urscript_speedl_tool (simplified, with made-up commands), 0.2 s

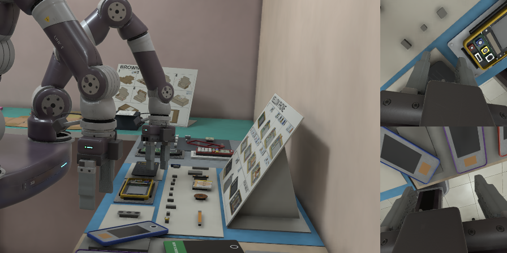R -168 333 964, 0 100 0, -18 0 -98, 94. L -79 413 1487, 0 98 -17, -77 -11 -62, 42. Base. Camera 455, 1 19 98, 100 -5 0

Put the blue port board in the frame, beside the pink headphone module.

right: speedl(in_tool([0.000, 0.000, 0.000, 0.00, 0.00, 0.00]), a=5)
right: rq_move(0)
left: speedl(in_tool([-0.099, -0.147, -0.026, -0.09, 0.09, 0.63]), a=5)
left: rq_move(142)
set_base([0.000, 0.000, 0.00])
